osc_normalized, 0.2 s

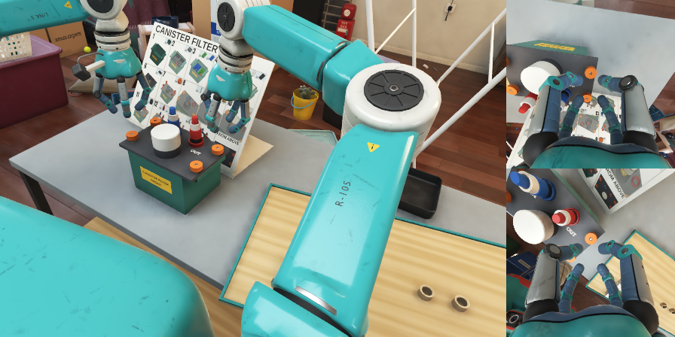R 519 -41 208, 3 18 -98, -19 -96 -18, 34, tips 0 -24 123, 24 0 123, 0 24 123, -24 0 123. L 488 167 206, -1 1 -100, -66 75 1, 34, tips 0 23 123, 24 0 123, 0 -24 123, -24 0 123. Base. Camera -11 -280 566, 74 23 -63, 35 -94 6

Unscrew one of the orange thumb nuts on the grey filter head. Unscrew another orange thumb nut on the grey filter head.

[0.011, 0.030, -0.182, -0.004, 0.001, -0.009, 0.46, 0.000, 0.000, 0.000, 0.000, 0.000, 0.000, 0.000, 0.000, 0.000, 0.000, 0.000, 0.000, 0.002, 0.004, -0.174, 0.000, 0.001, -0.009, 0.47, 0.000, 0.000, 0.000, 0.000, 0.000, 0.000, 0.000, 0.000, 0.000, 0.000, 0.000, 0.000, 0.000, 0.000, 0.000]
